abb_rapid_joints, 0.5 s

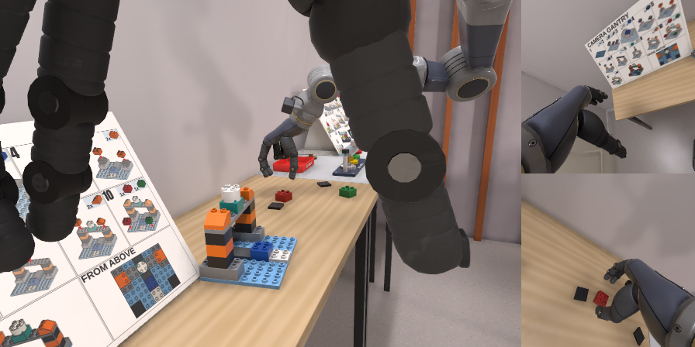R joints 95 47 -102 97 23 -56 41, 445 -404 81, 0 1 -100, 91 -42 -1, 55, tips 15 12 124, 24 82 126, 6 82 125, -10 41 65, -21 38 59. L joints 37 14 -1 135 24 -115 -20, 349 310 260, 0 0 -100, -100 0 0, 96, tips 15 12 123, 21 -106 124, 4 -106 125, -13 -107 122, -28 -104 102. Torso joints 697. Base. Camera 313 394 296, 21 -94 -26, -98 -21 -5
T_ROB_R: MoveAbsJ [95.4,46.6,-102.0,97.3,22.7,-56.4,40.7], vmax, fine, tool0;
T_ROB_R: g_MoveTo 54.8;
T_ROB_R: Set_thumb [14.8,11.8,124.3];
T_ROB_R: Set_index [24.4,81.6,125.7];
T_ROB_R: Set_middle [6.1,81.7,124.9];
T_ROB_R: Set_ring [-10.3,40.7,65.4];
T_ROB_R: Set_little [-21.4,38.4,59.2];
T_ROB_L: MoveAbsJ [37.5,13.8,-0.6,134.6,23.7,-115.3,-20.2], vmax, fine, tool0;
T_ROB_L: g_MoveTo 96.0;
T_ROB_L: Set_thumb [15.0,12.0,123.1];
T_ROB_L: Set_index [21.1,-105.7,124.2];
T_ROB_L: Set_middle [4.0,-106.2,125.3];
T_ROB_L: Set_ring [-12.6,-106.9,121.5];
T_ROB_L: Set_little [-28.2,-104.4,102.2];
Set_torso [696.9];
Set_base [0.0,0.0,0.0];

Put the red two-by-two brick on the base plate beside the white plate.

T_ROB_R: MoveAbsJ [96.8,45.0,-102.5,91.5,21.4,-51.8,39.8], vmax, fine, tool0;
T_ROB_R: g_MoveTo 55.2;
T_ROB_R: Set_thumb [14.6,12.0,124.3];
T_ROB_R: Set_index [24.4,81.8,125.7];
T_ROB_R: Set_middle [6.0,81.8,124.9];
T_ROB_R: Set_ring [-10.3,39.9,65.7];
T_ROB_R: Set_little [-21.0,38.5,59.2];
Set_base [0.0,-0.1,0.0];
